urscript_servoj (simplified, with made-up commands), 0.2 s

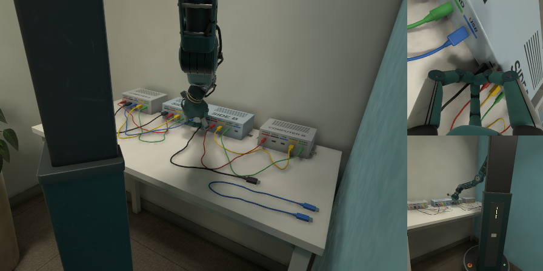R joints -61 20 52 31 -53 63, 313 436 36, 46 27 -85, 83 -48 29, 0, tips 0 -10 137, 5 3 134, -9 5 138. Torso joints 840. Base. Camera -100 -453 454, 39 82 -43, 91 -40 5
servoj([-1.0691, 0.3508, 0.9080, 0.5342, -0.9247, 1.1079])
rq_move(255)
set_thumb([0.000, -0.010, 0.137])
set_index([0.005, 0.003, 0.134])
set_middle([-0.009, 0.005, 0.138])
set_torso([0.840])
set_base([0.000, 0.000, 0.0000])

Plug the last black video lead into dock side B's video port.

servoj([-1.0700, 0.3493, 0.9108, 0.5342, -0.9258, 1.1095])
rq_move(246)
set_thumb([0.000, 0.007, 0.123])
set_index([-0.011, -0.006, 0.119])
set_middle([0.012, -0.007, 0.117])
